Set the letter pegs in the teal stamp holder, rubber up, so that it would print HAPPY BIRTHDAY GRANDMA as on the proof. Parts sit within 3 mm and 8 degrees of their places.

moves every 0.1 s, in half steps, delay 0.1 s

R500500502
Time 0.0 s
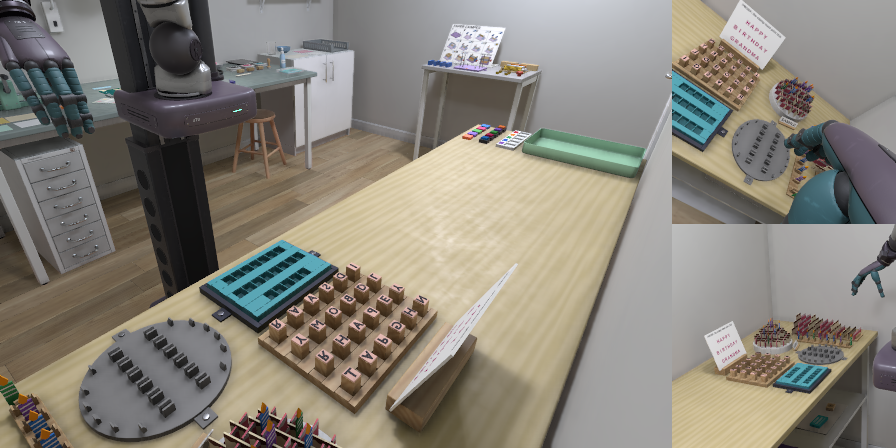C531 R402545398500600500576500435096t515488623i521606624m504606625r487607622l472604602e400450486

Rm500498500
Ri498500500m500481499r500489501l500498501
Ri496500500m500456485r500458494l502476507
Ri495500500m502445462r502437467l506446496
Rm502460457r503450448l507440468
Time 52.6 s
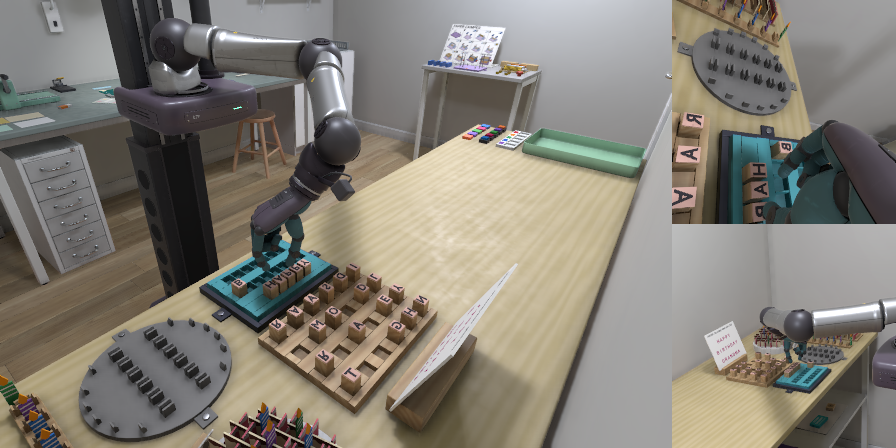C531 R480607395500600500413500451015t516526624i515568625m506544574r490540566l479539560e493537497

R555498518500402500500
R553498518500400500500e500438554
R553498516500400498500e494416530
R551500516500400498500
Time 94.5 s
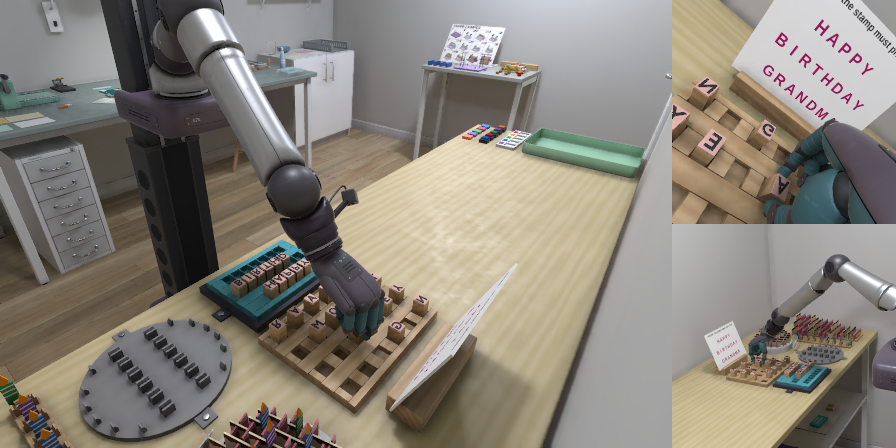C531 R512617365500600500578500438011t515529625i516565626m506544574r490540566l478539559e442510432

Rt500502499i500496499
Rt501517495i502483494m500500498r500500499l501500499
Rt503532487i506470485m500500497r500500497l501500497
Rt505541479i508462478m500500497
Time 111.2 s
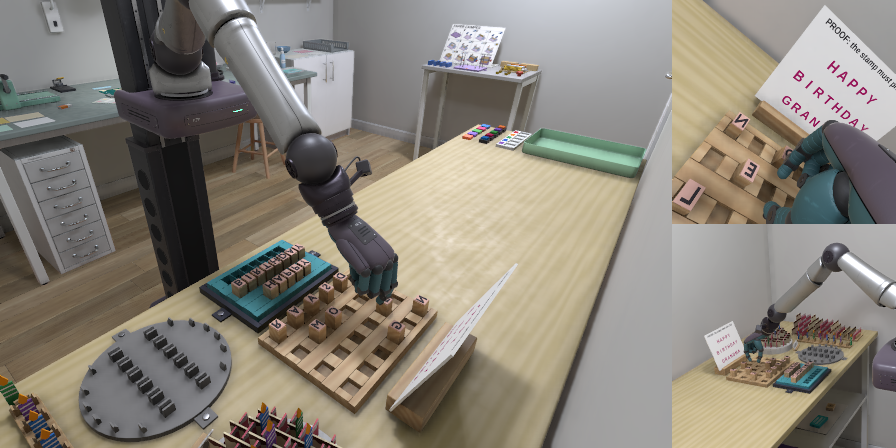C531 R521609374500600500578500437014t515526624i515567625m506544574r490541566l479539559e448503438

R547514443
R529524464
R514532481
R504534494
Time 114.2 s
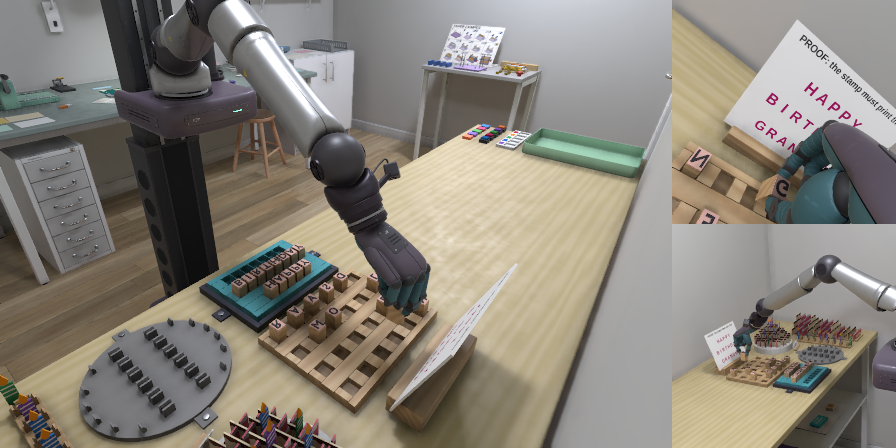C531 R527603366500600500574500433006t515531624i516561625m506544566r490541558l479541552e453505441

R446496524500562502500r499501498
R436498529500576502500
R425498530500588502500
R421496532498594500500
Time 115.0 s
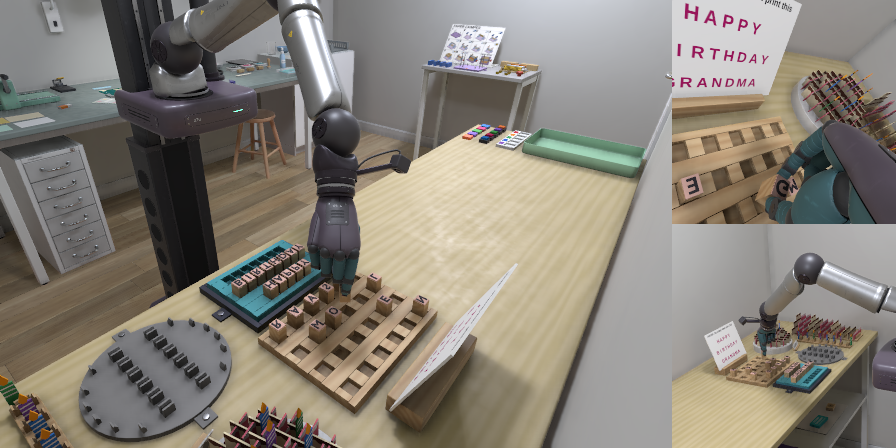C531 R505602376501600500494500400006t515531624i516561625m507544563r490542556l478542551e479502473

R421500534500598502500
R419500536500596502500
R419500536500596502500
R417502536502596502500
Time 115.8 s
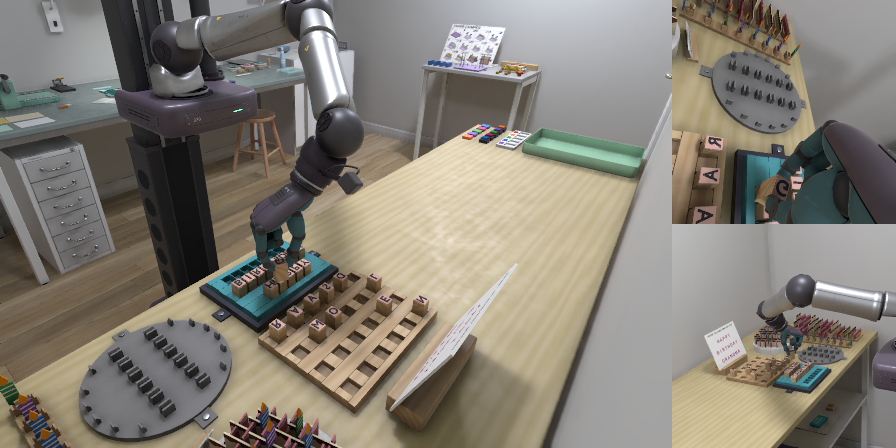C531 R476602388500600499404500473006t515531624i516561625m507544563r490542556l478542551e486516478

R419502536504596500500
R421502534504592500500
R427502530504582500500e478508452
R438502527502572500500
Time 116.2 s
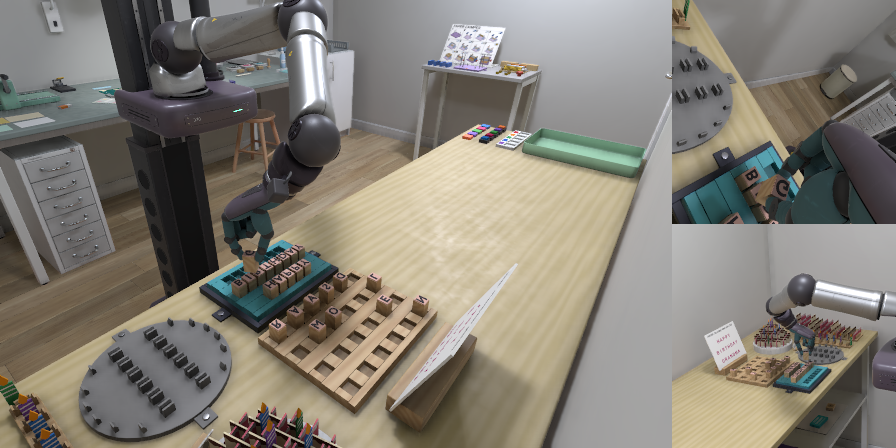C531 R464602393500600499403500523006t515531624i516561625m507544563r490542556l478542551e483516472

R452506520502556500500
R465510515500542500500
R477512508500526500500
R488512505
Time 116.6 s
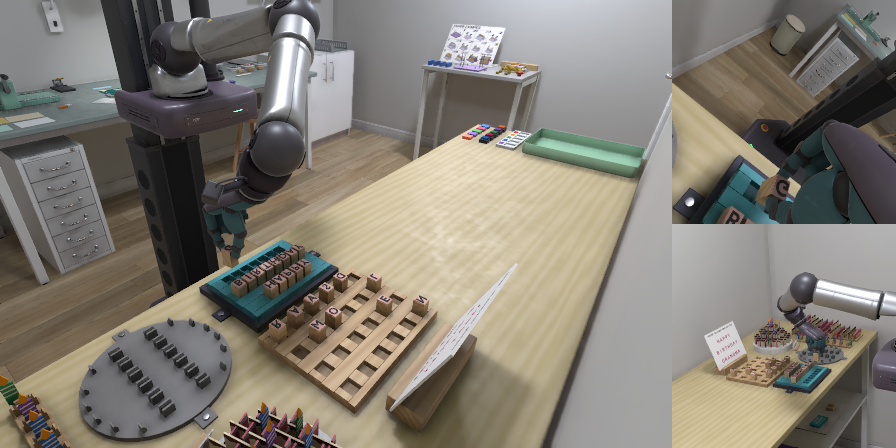C531 R455603397500600500418500557006t515531624i516561625m507544563r490542556l478542551e480517465

R494508504
hold
hold
hold
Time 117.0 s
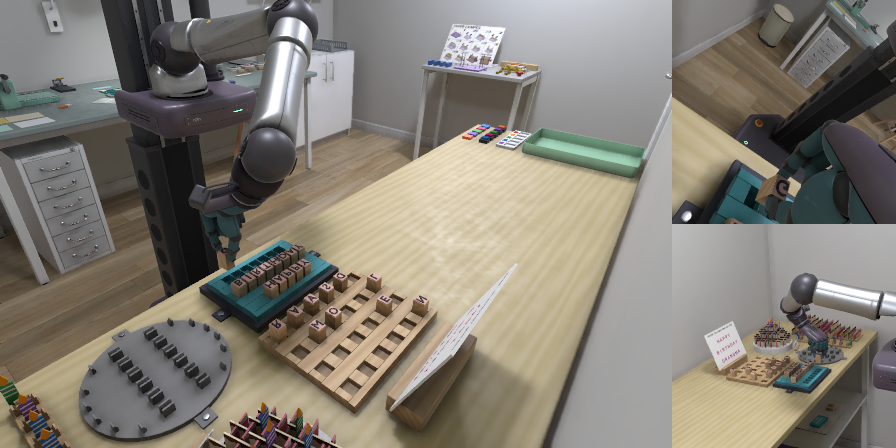C531 R454605398500600500421500562006t515531624i516561625m507544563r490542556l478542551e480518464

R498510502502502500500
R498522502502504500500
R496532502
R498534502500502500500
R498532502
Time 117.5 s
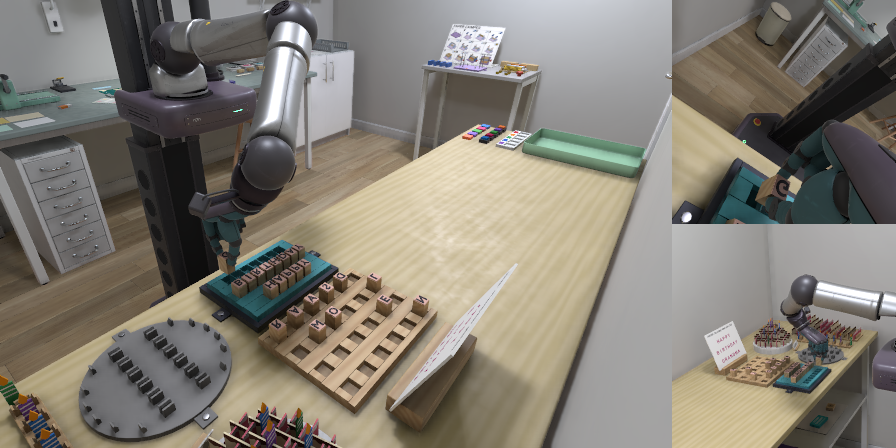C531 R454608398499600501422499563006t515531624i516561625m507544563r490542556l478542551e479520463

R498528502
R498524500
R498524500
R498524500
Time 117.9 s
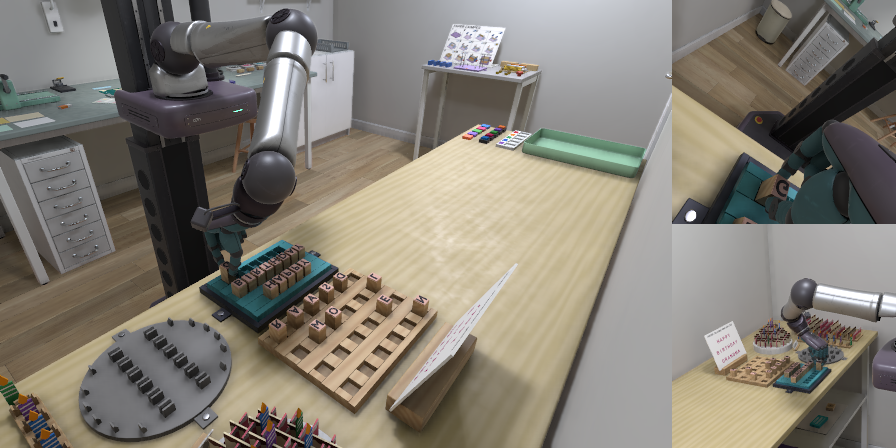C531 R453614398499600500423499563006t515531624i516561625m507544563r490542556l478542551e479524462

R498526502
R498520502
hold
hold
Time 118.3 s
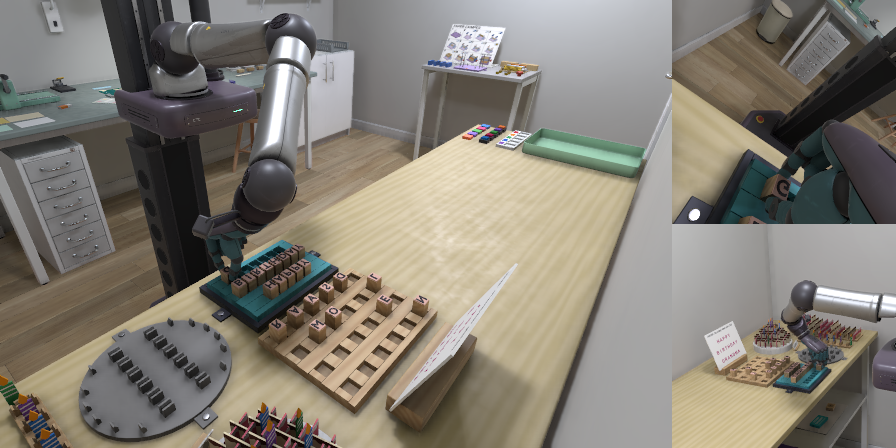C531 R453616398499600500423499563006t515531624i516561625m507544563r490542556l478542551e479525461

R498506502t502521493i503479492
R498500502t500499500i500499500
R498498502t500498500i500502500
R498494502t500497500i500504500
R498480502t500497500i500504500
R498464502
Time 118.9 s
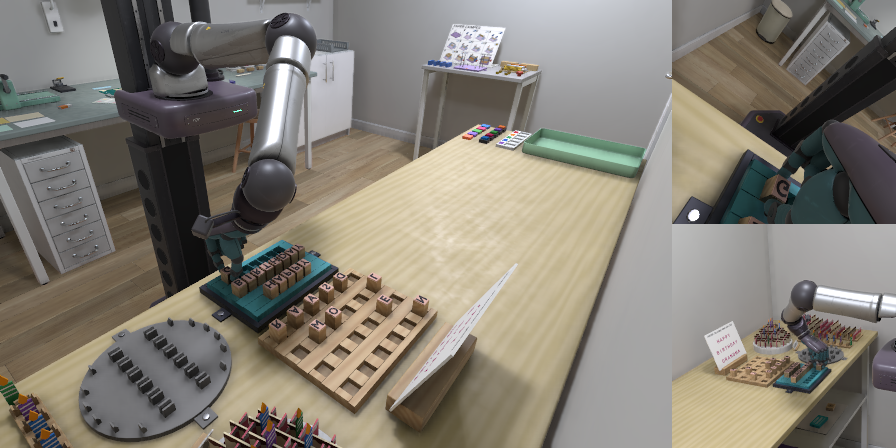C531 R453615398499600500423499563012t515528624i515564625m507544563r490542556l478542551e479524462

R500454500500496500500i500501500m500500501r500500501
R500456496500490500500m500499505r500498503l500499501e505482514
R505468492500476500500m500499507r500499506l501498505
R509484487500462500500i500501500m500500505r500499504l500499504
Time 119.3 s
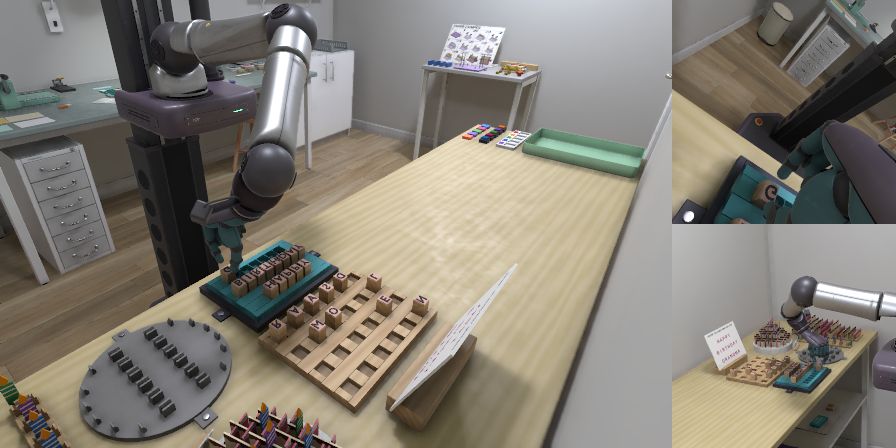C531 R454608398499600500420499561014t515526624i515566625m507543566r490541558l478541552e480520464

R516494481500446500500m500500502r500500503l500499503
R520498475500432500500m500500502r500500502l500500502
R524500472500418500500m500500502r500500502
R527500468498408500500m500500502r500500502l501500502
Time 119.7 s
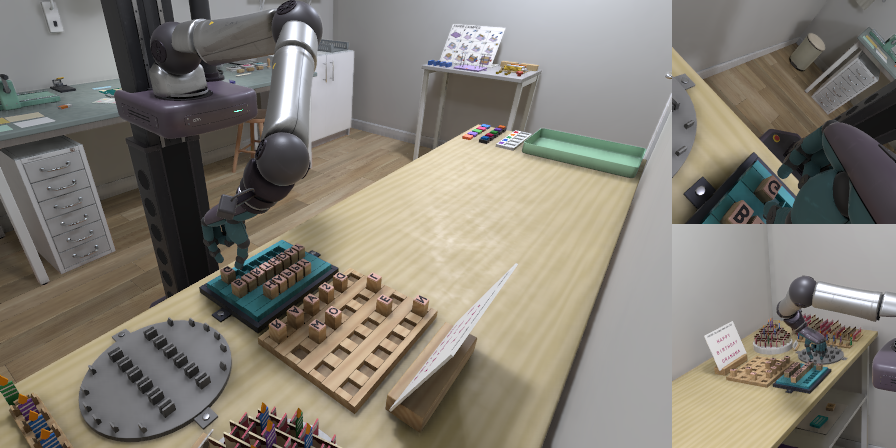C531 R456607395500600500407499536014t515526624i515567625m507543570r490540562l478540556e482519468

R529498466498402500500m500500502r500500502
R529498464498400500500m500500502r500500502l500500502e516480551
R529498464500400500500m500500502r500500502l500500502
R527498464498400500500m500501502
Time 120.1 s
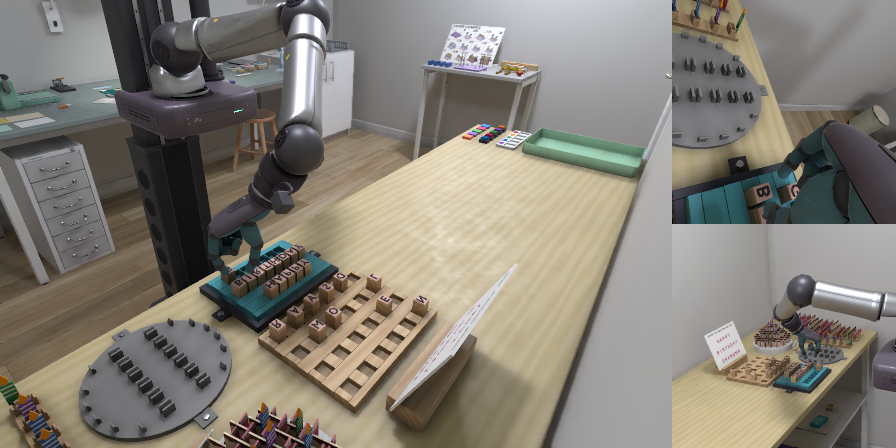C531 R462607388500600500404500472014t515526624i515567625m507543573r490540565l478540558e486515478

R527498464498400500500
R527498464498400500500
R529498464500400500500
R527500462500402498500
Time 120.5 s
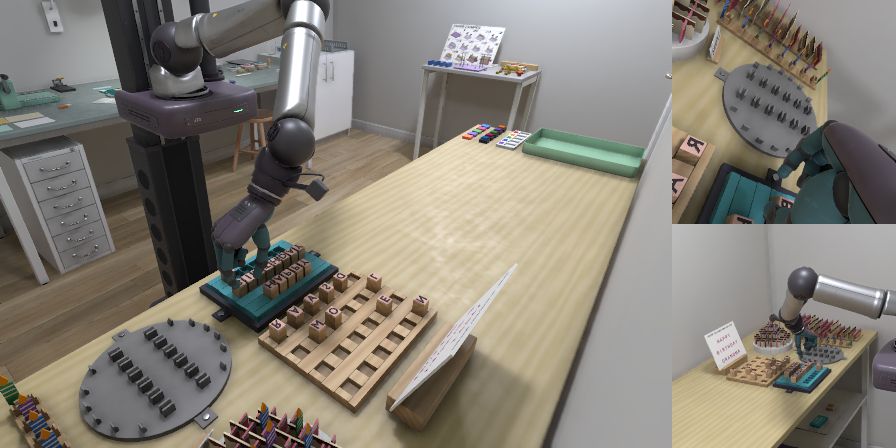C531 R467607382500600500437500422015t515526624i515567625m507544575r490540566l478539559e482505478

R527500464500402498500
R525500464498402498500
R525498464498404498500
R527496464498406498500
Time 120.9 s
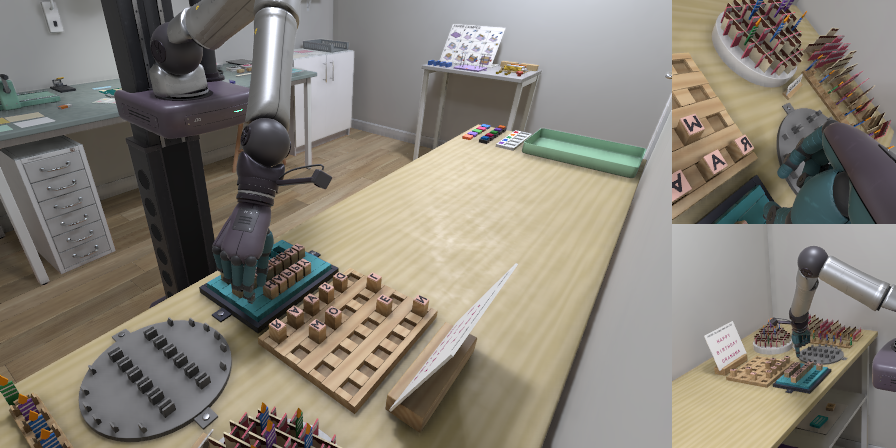C531 R472608376499600501492501400015t515526624i515567625m507544575r490540566l478539559e465491461

R527494466500410496500
R527494468500412496500
R523492468500418496500
R521492468498426496500
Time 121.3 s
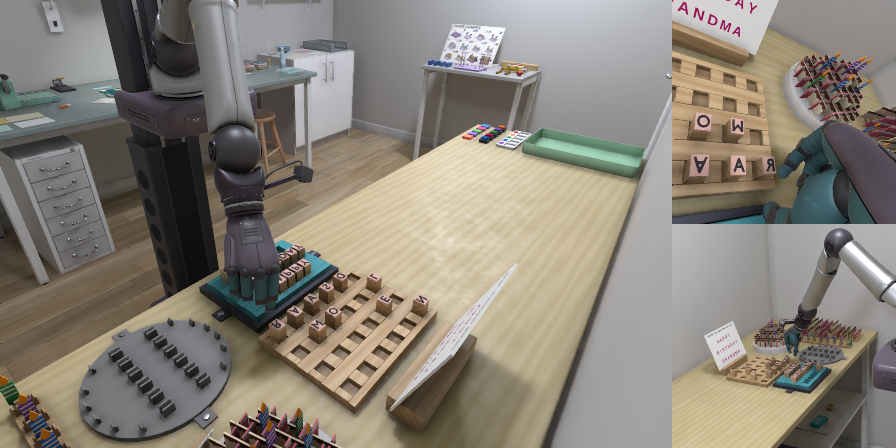C531 R477608370499600501545501411015t515526624i515567625m507544575r490540566l478539559e433488440

R516496471498438496500
R510506477500450496500
R505520484500466498500
R501536492500480498500
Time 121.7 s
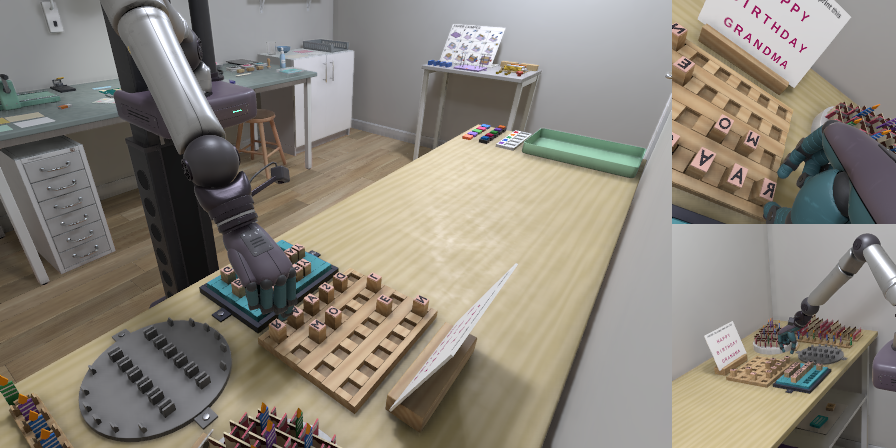C531 R480609366499600500574500433015t515526624i515567625m507544575r490540566l478539559e410500428

R502542498
R500538502
R500524502
R498512502
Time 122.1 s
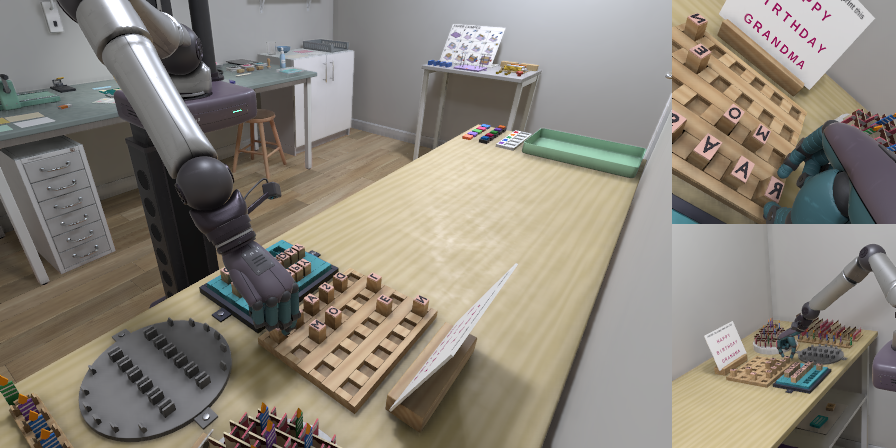C531 R481616365500600500578500438015t515526624i515567625m507544575r490540566l478539559e408506425

hold
hold
hold
Rt500504500i500495500
hold
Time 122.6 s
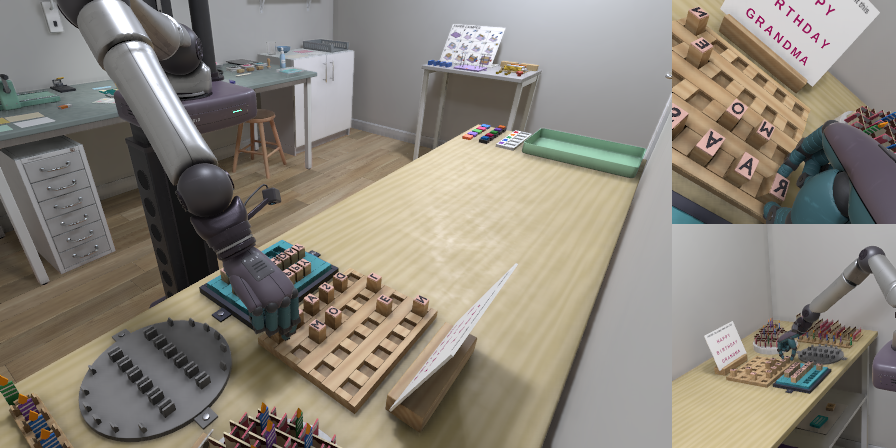C531 R480617365500600500578500438015t515526624i515567625m507544575r490540566l478539559e408507425

Rt500504500i500495500
Rt500504500i500495500
Rt501513496i502486495m500500498r500500499l500500499
Rt503528489i505472487m500500497r500500497l500500497
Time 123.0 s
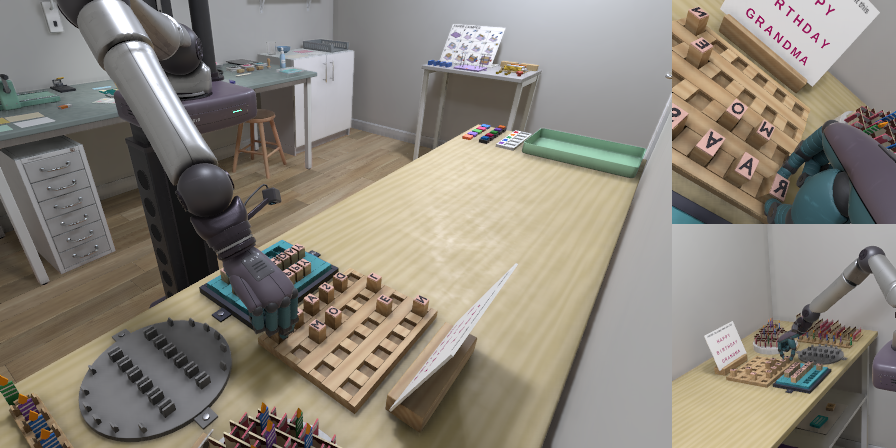C531 R480617365500600500578500438009t515529624i515563626m507544575r490540566l478539559e408507425

R500496502t505539480i508463478m500500497l501500497
R500486502t505538481i507464480m500500497r500500497
R500470502t505538481i507463479m500500497r500500497l501501498
R498452504m500500497l501501498
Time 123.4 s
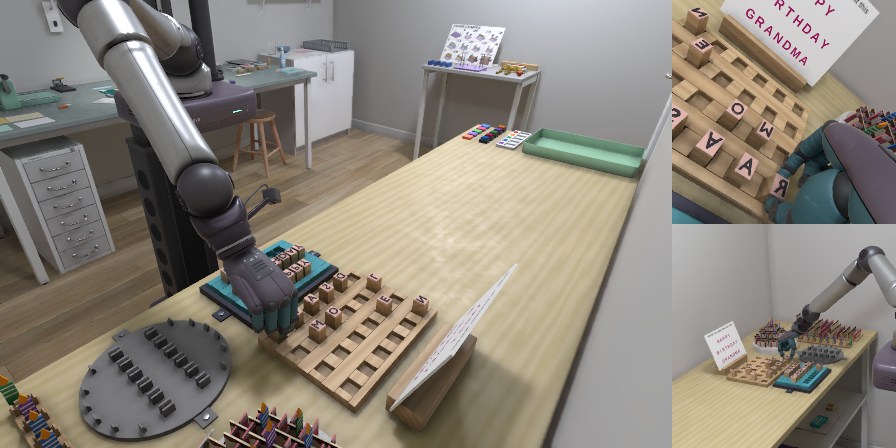C531 R481616365500600500578500438006t515531624i516561625m507544571r490540563l479539556e408506425

R496438506m500500497r500500497l500500498
R489440517m500500497l500500498
R479450532m500500497r500501497l500500498
R463470559
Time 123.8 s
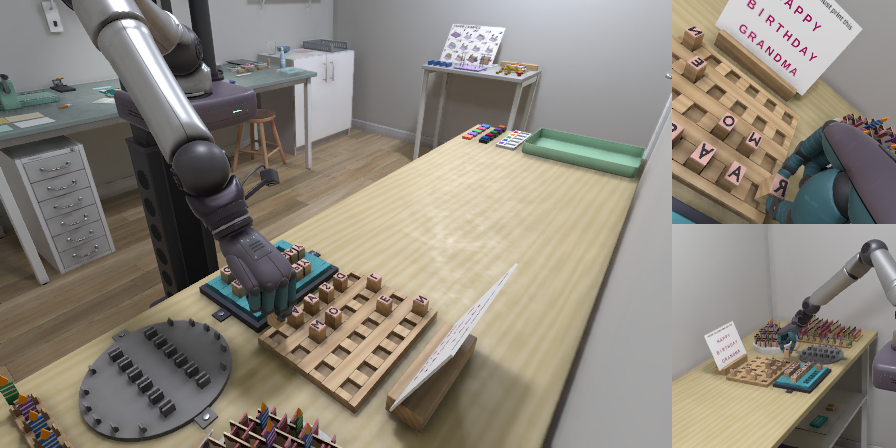C531 R480607365500600500578500438006t515532624i516561625m507544567r490540560l479540554e407500428

R448486580m500500497r500501498l500501498
R434496599
R427500609
R427498611m500501499r500501499l500501499
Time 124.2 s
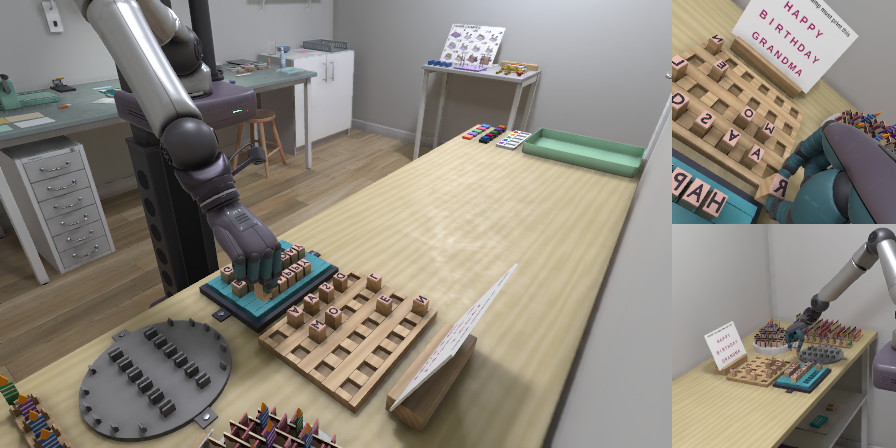C531 R470603380500600500578499438006t515532624i516561625m507544564r490541557l478541551e400486436

R429500607
R441502590
R454504571
R473506544
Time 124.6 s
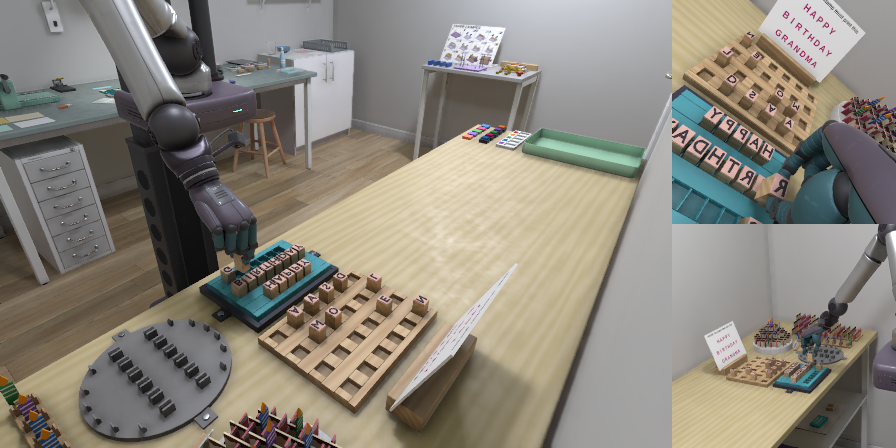C531 R459604397500600499578499438007t515532624i516561625m507545563r490542556l478542551e395479442

R484506525
hold
hold
hold
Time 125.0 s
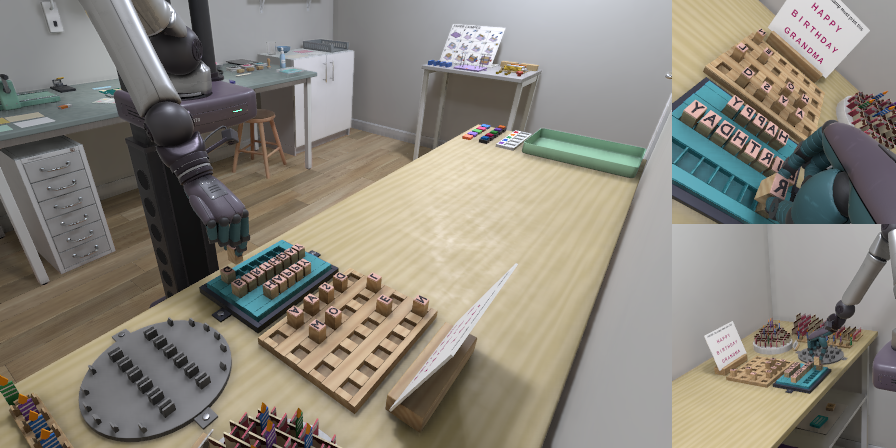C531 R456605402500600500578500438007t515532624i516561625m507545563r490542556l478542551e394478443

R500510502
R500522502
R500532500
R500534500
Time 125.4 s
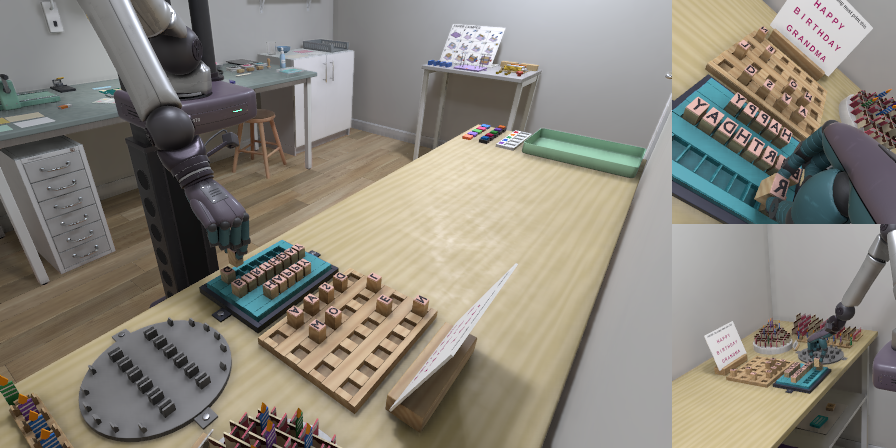C531 R456607402500600500578500438007t515532624i516561625m507545563r490542556l478542551e395479441

R500530500
R500526502
R500524502
R500524504498500500500
